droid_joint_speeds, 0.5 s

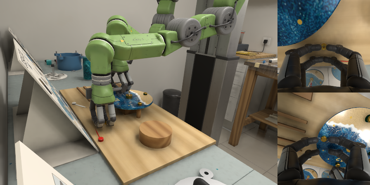R joints -26 9 33 67 125 142 41, 499 9 67, -1 0 -100, -33 94 1, 23, tips 18 -20 130, 18 19 131, -18 19 131, -18 -19 130. L joints -6 28 35 24 33 -104 -56, 624 140 11, 0 0 -100, 9 100 0, 10, tips 18 13 130, 18 -13 130, -18 -7 130, -18 5 131. Torso joints 731. Base. Camera 851 661 340, -54 -76 -35, -83 56 6

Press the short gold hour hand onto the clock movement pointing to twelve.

[0.00, 0.00, 0.00, 0.00, 0.00, 0.00, 0.00, 0.82, 0.000, 0.000, 0.000, 0.000, 0.000, 0.000, 0.000, 0.000, 0.000, 0.000, 0.000, 0.000, 0.01, -0.04, 0.08, 0.01, 0.03, -0.07, 0.03, 1.00, 0.000, -0.003, 0.001, 0.000, 0.000, 0.000, 0.000, 0.002, -0.001, 0.000, 0.000, 0.000, 0.000, 0.000, 0.000, 0.000]
